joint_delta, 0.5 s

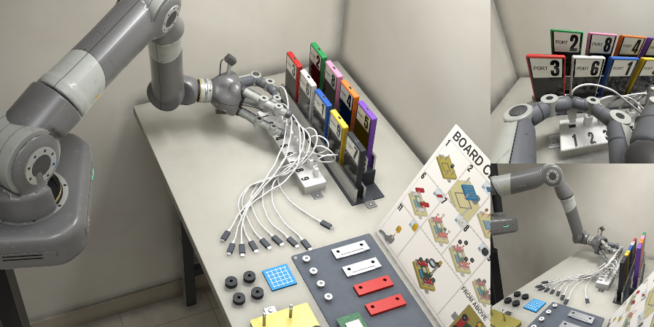R joints -50 69 16 92 81 -95 93, 584 514 89, 98 9 -17, 10 -99 2, 0, tips 0 -12 158, 30 126 156, 0 7 161, -30 126 156. Torso joints 843. Base. Camera 361 -1024 1251, 7 74 -67, 100 -9 1

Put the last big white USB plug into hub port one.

R500514498492489509503501t500520486i500500500m500469474r500500500 B500500500
